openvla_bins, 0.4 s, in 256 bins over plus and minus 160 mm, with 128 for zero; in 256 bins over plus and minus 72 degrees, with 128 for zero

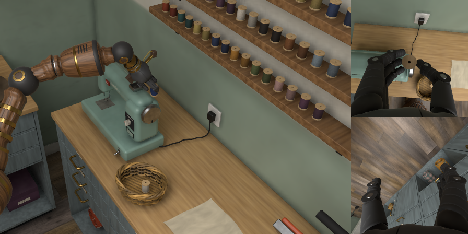R -85 839 1110, -5 77 64, 17 -63 76, 126, tips 0 -75 145, 23 74 147, 0 74 147, -23 74 147. L -88 -118 1656, 40 44 81, 59 55 -59, 28, tips 0 23 145, 23 -17 146, 0 -23 147, -23 -18 146. Camera 2202, 5 -77 -64

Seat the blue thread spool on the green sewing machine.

128 128 128 128 128 128 255 128 128 128 128 128 128 128 128 128 128 128 128 85 89 154 120 113 125 25 128 126 128 128 129 128 128 129 128 128 128 128
